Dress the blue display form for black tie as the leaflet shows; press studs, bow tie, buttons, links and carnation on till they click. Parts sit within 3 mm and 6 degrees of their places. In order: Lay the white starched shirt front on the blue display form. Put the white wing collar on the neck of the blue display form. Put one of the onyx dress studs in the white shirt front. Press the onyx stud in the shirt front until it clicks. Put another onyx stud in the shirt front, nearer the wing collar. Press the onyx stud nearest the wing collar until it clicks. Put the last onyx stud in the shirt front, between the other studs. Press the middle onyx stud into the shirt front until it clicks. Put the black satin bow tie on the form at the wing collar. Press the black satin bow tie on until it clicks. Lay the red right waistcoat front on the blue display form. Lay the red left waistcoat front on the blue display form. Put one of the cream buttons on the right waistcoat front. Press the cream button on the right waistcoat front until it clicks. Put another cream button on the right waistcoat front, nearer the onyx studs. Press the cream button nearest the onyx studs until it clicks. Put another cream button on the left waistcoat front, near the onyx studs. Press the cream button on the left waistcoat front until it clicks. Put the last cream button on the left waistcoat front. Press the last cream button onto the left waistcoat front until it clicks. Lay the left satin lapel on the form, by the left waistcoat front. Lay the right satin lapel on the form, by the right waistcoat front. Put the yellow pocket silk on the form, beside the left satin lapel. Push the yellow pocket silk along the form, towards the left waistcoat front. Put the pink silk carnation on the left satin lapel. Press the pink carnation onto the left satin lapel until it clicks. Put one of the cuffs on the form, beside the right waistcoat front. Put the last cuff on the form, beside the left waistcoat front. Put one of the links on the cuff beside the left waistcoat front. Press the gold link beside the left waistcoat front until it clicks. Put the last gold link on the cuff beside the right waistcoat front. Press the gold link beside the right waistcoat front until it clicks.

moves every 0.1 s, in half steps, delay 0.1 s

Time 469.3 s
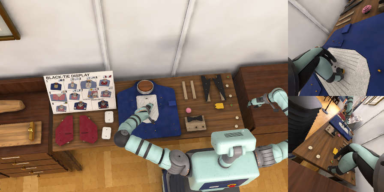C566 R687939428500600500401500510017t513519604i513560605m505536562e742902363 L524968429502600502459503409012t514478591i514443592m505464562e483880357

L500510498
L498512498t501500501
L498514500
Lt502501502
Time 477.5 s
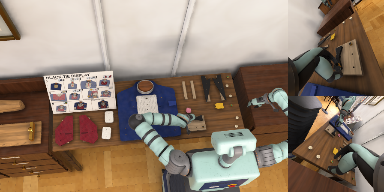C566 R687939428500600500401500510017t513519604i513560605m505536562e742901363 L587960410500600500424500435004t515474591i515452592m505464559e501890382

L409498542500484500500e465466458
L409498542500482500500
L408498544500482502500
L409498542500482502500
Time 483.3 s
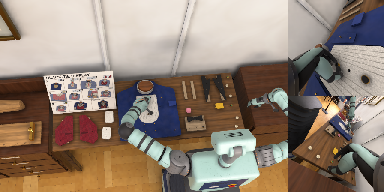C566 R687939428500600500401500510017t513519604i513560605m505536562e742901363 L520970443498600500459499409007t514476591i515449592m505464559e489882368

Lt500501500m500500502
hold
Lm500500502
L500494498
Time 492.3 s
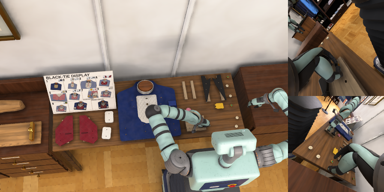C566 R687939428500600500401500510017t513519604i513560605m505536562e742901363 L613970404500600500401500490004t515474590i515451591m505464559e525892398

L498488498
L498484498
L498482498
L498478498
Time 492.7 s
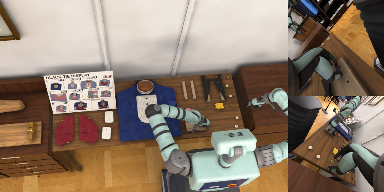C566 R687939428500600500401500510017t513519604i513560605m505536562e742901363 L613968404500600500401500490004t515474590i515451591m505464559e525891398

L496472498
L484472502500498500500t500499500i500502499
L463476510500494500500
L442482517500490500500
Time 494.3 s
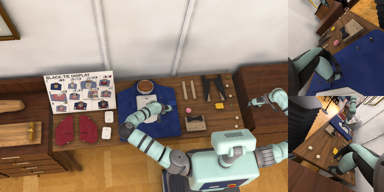C566 R687939428500600500401500510017t513519604i513560605m505536562e742901363 L549961425501600500411501455004t515474590i515452591m505464559e489881368

L419498525500486500500e487506476
L429502522500488500500
L437506519502490502500
L446512516502492502500
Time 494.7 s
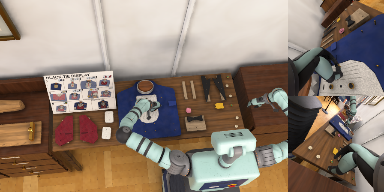C566 R687939428500600500401500510017t513519604i513560605m505536562e742901363 L534961430501600500415500447004t515474590i515452591m505464559e486882362

L454514513500492500500
L465512510500494500500
L475508507500496500500
L483504504
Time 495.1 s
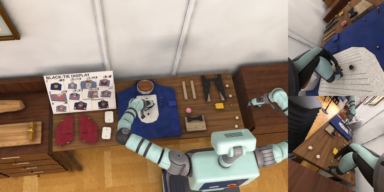C566 R687939428500600500401500510017t513519604i513560605m505536562e742901363 L523965434500600500418500442004t515474590i515452591m505464559e485885361

L492500501502498502500
L498500498
hold
hold
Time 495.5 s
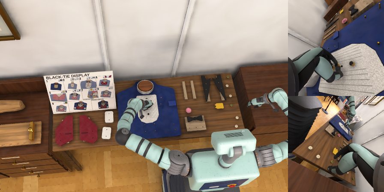C566 R687939428500600500401500510017t513519604i513560605m505536562e742901363 L521966434500600500419500441004t515474590i515452591m505464559e485886361

hold
hold
hold
hold
L502496498
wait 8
L500500498500500498500
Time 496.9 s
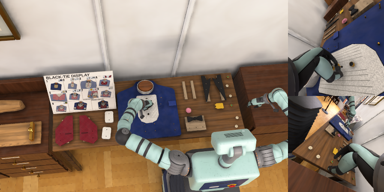C566 R687939428500600500401500510017t513519604i513560605m505536562e742901363 L521966434500600500419500441004t515474590i515452591m505464559e485886361

L500504496
L500506496
L500506498
L500504498
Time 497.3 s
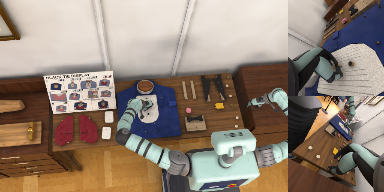C566 R687939428500600500401500510017t513519604i513560605m505536562e742901363 L522967434501600500419501441004t515474590i515452591m505464559e485887361

L502504498
L502506498
L500506498
L498504498
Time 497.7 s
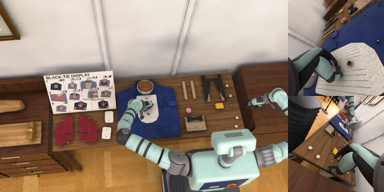C566 R687939428500600500401500510017t513519604i513560605m505536562e742901363 L522968434501600500419501441004t515474590i515452591m505464559e485888361

L500502498
L500500498
hold
hold
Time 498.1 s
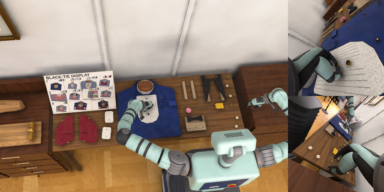C566 R687939428500600500401500510017t513519604i513560605m505536562e742901363 L522970434501600500419501442004t515474590i515452591m505464559e485889362

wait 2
Li500501500
Lt500499500i500501500
Lt500501500i500499500
Lt500502500i500498500
Lt500503500i500497500
Lt500504500i500497500
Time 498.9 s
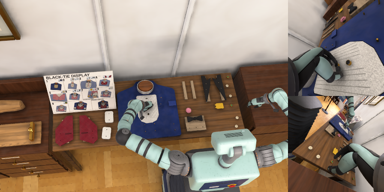C566 R687939428500600500401500510017t513519604i513560605m505536562e742901363 L522970434501600500419501441006t515475590i515450591m505464559e485889362

Li499494500m500500501
Lt500501500m500500502
hold
Lm500500502
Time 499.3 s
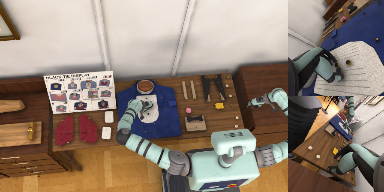C566 R687939428500600500401500510017t513519604i513560605m505536562e742901363 L522970434501600500419501441011t515478590i514444591m505464561e485889362

L500494498
L500488498
L500484498
L500484498
L504486500
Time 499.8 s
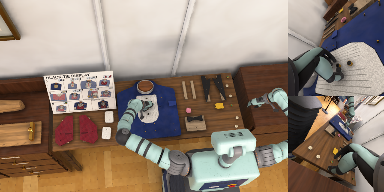C566 R687939428500600500401500510017t513519604i513560605m505536562e742901363 L522968434500600500419501441011t515478590i514444592m505464562e485888361

L511488507
L517492510
L515498510
L509502505
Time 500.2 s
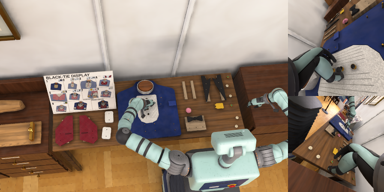C566 R687939428500600500401500510017t513519604i513560605m505536562e742901363 L523966436500600500419501442011t515478590i514444592m505464562e486887363

L504506500
L500508498e503502506
L500508498
L500508498
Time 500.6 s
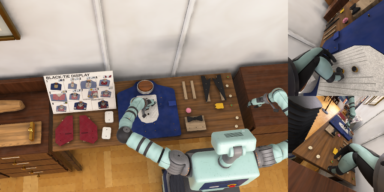C566 R687939428500600500401500510017t513519604i513560605m505536562e742901363 L525968437501600500419501442011t515477590i514444592m505464562e487888364

L500510498
L500512498t500501502
L500512498
hold
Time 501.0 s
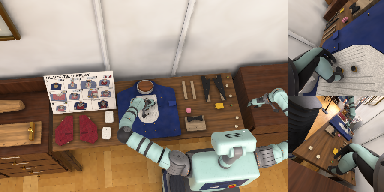C566 R687939427500600500401500510017t513519604i513560605m505536562e742902363 L525968437500600500419500441010t514477589i514444592m505464562e487889365

L500512500t500502503
Lt500502504
hold
Lt499503504
Rt500498501i500503500m500500501 Lt499503504
Rt500487502i500516499m500502508 Lt499503505
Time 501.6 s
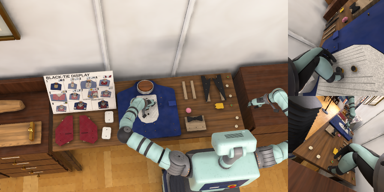C566 R687939427500600500401500510017t513519604i513560605m505536562e742902364 L525968437500600500419500441011t515477589i514444592m505464562e487889365

Rt499470498i500533494m499523530 L500512498
Rt500458489i503540489m498556533
Rt500462484i505534486m499569519
Rt498476486i503521489m500552502
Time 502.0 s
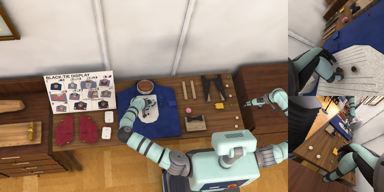C566 R687939427500600500401500510081t512486601i514595599m503568597e742902364 L525968437500600500419500441011t514478590i514444592m505464562e487888365

Rt500490491i503510493m500526494
Rt501496496m500511495
Lt499503504
R490500499t501504503i500494504m500497503 L498506498
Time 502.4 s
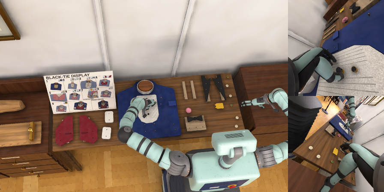C566 R687939427500600500401500510081t512469590i518610590m503609592e742902364 L525968437500600500419500441011t514478590i514444592m505464562e487888365

R476502497500498500500t500504504i500495504 L498492498
R458506495i500495504 L497474492502502498500t500503504
R445510492500496500500t500503502 L494456481502506498500
R433514488m500499501 L490444463500512498500t500499498
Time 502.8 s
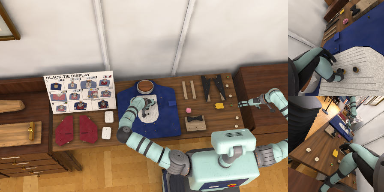C566 R681941427500600499400500509081t513473593i518605594m503605595e741903365 L525965436500600501418500442014t514480594i514444592m505464562e486887364

R419516485502496502500t500504502i500496502m500497501 L488440446500516498500t500497496
R409518485502494504500t500499500i500499501m500500501 L487440438500520500500
R403522487502492502500t500503502i500497502m500498501 L487444440500520500500
R399524488500492502500t500512506i500491504m500495502 L488450446498518500500e492466461
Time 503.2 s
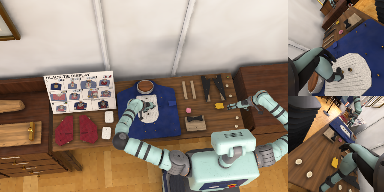C566 R662945425499600500400499505081t513475595i518603595m503603597e736910372 L522952425500600502412501453011t514478591i514444592m505464562e482880353

R399524488500494502500t500499500i500501500m500501500 L489456452498518500500
R401524486502494502500t500497498m500502499 L491460457498516500500
R399522486502494504500i500506497e435548543 L492464461498512500500
R401522486502494504500t500497498e429548540 L494472467498510500500
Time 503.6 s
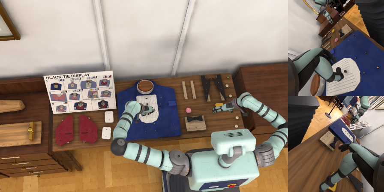C566 R642951423499600499400499500081t513478596i518601597m503603597e724919383 L520944416500600501407501463011t514477591i514444592m505464562e481873344

R403522487502494502500e427540538 L495478475498508498500
R409522487500494502500e428534532 L498484484500506498500
R419520489500494502500e432528526 L499490492500504500500
R427516489502496502500e439524521
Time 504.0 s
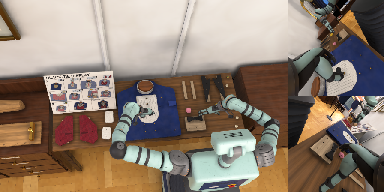C566 R619956420498600499400498495081t513475595i518604595m503604596e709927392 L519940410501600501405501469011t514477591i514444592m505464562e480870339

R435514490502496502500e444522516
R445512492500496502500
R453510492500496502500
R462508494
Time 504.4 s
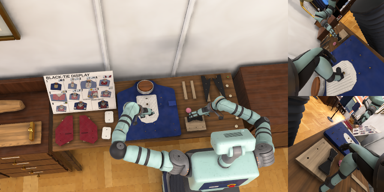C566 R604960418497600499400497491081t513475595i518604595m503604596e696931396 L518939410501600501405501469011t514477591i514444592m505464562e480870339

R472506495
R484502496502500502500
R494500497
R498498498
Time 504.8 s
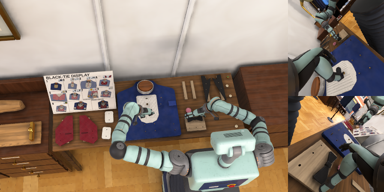C566 R599962418496600499401496491081t513475595i518604595m503604596e690933397 L518939410501600501405501469011t514477591i514444592m505464562e480870339

hold
hold
R502498498
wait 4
R504498498
R506498499 L504496498
hold
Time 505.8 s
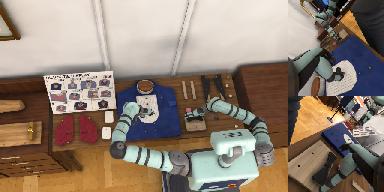C566 R599962418496600500401496491081t513475595i518604595m503604596e690933397 L519939410501600501405501469011t514477591i514444592m505464562e480870339

hold
R504506496500498500500
R504518496
R502520496
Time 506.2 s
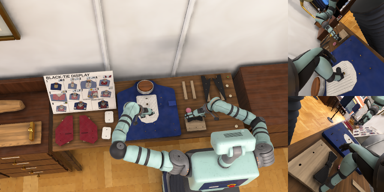C566 R599962418496600500401496490081t513475595i518604595m503604596e690933397 L519939411501600501405501469011t514477591i514444592m505464562e480870339

R502518496
R502514498
R502510498
R502504498
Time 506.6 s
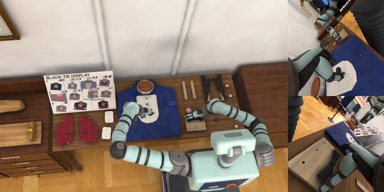C566 R599967417496600499401496490081t513475595i518604595m503604596e690936395 L519939411501600501405501469011t514477591i514444592m505464562e480870339

hold
hold
hold
R502498498
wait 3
Rt500505503i500495503m500495503
hold
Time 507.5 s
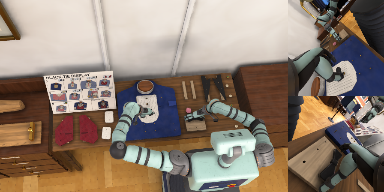C566 R599968417496600499401496490081t513475595i518604595m503604596e690936395 L519939411501600501405501469011t514477591i514444592m505464562e480870339

Ri500495503m500496503
Rt500502502i500497503m500496503
Rt500499500i500497502m500496503
Rt500496498i500496503m500495503
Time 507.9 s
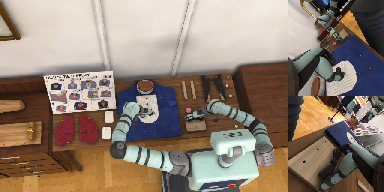C566 R599968417496600499401496490081t513479597i518599598m503599600e690936395 L519939411501600501405501469011t514477591i514444592m505464562e480870339

Ri500494503m500495503
Ri500495503m500495503
Rt500499499i500495503m500495503
Ri500500501m500495502
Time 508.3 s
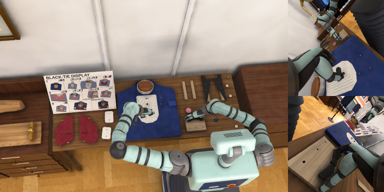C566 R599968417496600499401496490081t513475596i518593602m503593604e690936395 L519939411501600501405501469011t514477591i514444592m505464562e480870339

Ri500501499m500494501
Ri500500499m500494501
R504500498500500500500t500503501i500494502m500498500
Rt500506503i500492503m500497501
Rt500508504i500491503m500496501
hold
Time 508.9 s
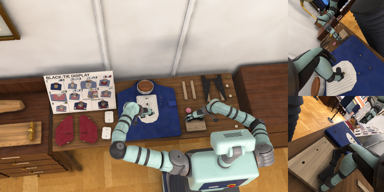C566 R599968417495600499401495490081t513478596i518592603m503591605e690936394 L519939410501600501405501469011t514477591i514444592m505464562e480870339

Rt499504502
Rm500495501
R502498498
R502494498t499502500
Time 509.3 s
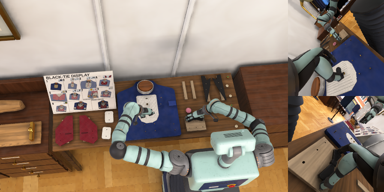C566 R599968417495600499401495490081t513480598i518592603m503591605e690936394 L519939410501600501405501469011t514477591i514444592m505464562e480870339

R504490498
R504486498
R504484498
R504480498
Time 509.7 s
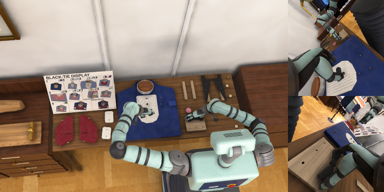C566 R599967417496600499401496490081t513480598i518592603m503591605e690935395 L519939411501600501405501469011t514477591i514444592m505464562e480871339

R504476500
R504470500
R513472508
R530482522e514490502
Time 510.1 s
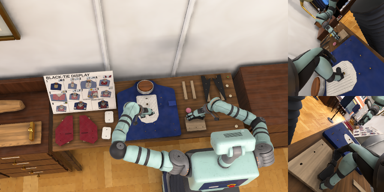C566 R599962417496600500401496490081t513480598i518591603m503591605e691933397 L519939411501600501405501469011t514477591i514444592m505464562e480870339

R546488538
R557490547
R562490552t498501500i500491503
R562490552
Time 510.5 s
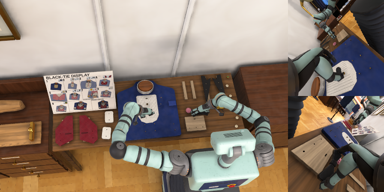C566 R608959425496600499401496490081t514480598i518591603m503591605e696930397 L519939411501600501405501469011t514477591i514444592m505464562e480870339

R557490547
R550490540
R544492535
R539492531
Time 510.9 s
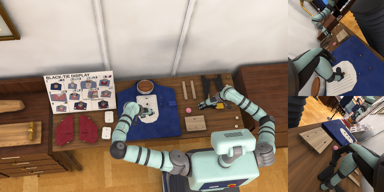C566 R621958436496600499401495490081t513479597i518590604m503590605e702926397 L519939411501600501405501469011t514477591i514444592m505464562e480870339

R531494524
R524496517
R517496512t501503501i499493502m501497500
hold
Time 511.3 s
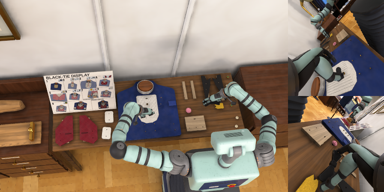C566 R627957442496600499401495490081t512478596i518590604m503589605e704924397 L519939411501600501405501469011t514477591i514444592m505464562e480870339

hold
hold
R502496498 B500502500
B500507500
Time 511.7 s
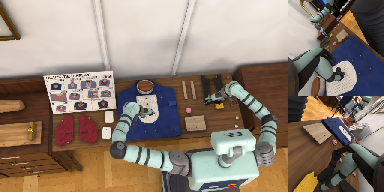C566 R628957443496600499401496490081t514478596i518589604m504589605e704924397 L519939411501600501405501469011t514477591i514444592m505464562e480870339

B500514500
B500522500
B500530500
B500537500
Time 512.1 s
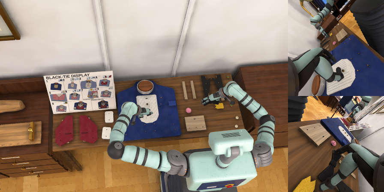C566 R624957442495600499401495490081t514478596i518589604m504589605e698923397 L514939410500600501405500469011t514477591i514444592m505464562e474870339

B500543500
Rt498504502m500498500 B500549501
B500554501
B500559500
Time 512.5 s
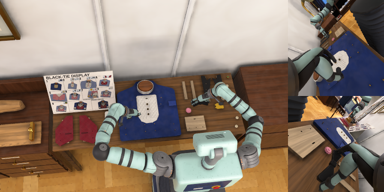C566 R607957441496600499401496490081t514478596i518589604m504589605e680924395 L498939408501600501405501469011t514477591i514444592m505464562e456870337

B500563500
B500566501
B500568501
Rt501505503i500495502 B500570500
